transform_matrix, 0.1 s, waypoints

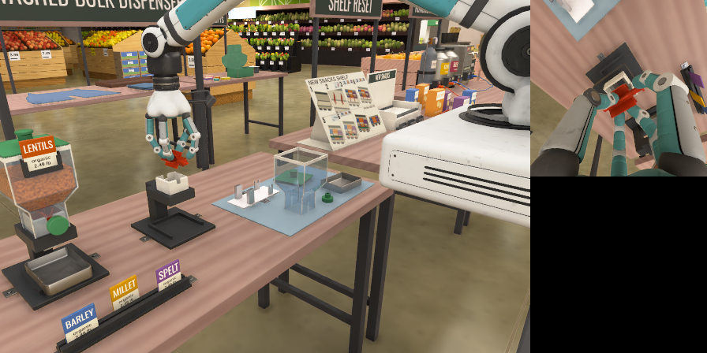R 706 221 208, 0 0 -100, -6 100 0, 21, tips 0 -13 146, 44 -14 147, 12 18 148, -11 18 148, -44 -14 147. Base. Camera -86 694 480, 66 -66 -36, -71 -71 -1
matrix: -0.998 -0.058 -0.003 0.706 -0.058 0.998 0.000 0.221 0.003 0.000 -1.000 0.208; gripper: 0.021; thumb: 0.000 -0.013 0.146; index: 0.044 -0.014 0.147; middle: 0.012 0.018 0.148; ring: -0.011 0.018 0.148; little: -0.044 -0.014 0.147
base: 0.000 0.000 0.000

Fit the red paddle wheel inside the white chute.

matrix: -0.998 -0.059 -0.005 0.706 -0.059 0.998 -0.004 0.231 0.005 -0.004 -1.000 0.196; gripper: 0.006; thumb: 0.000 0.000 0.138; middle: 0.010 0.006 0.144; ring: -0.008 0.009 0.144
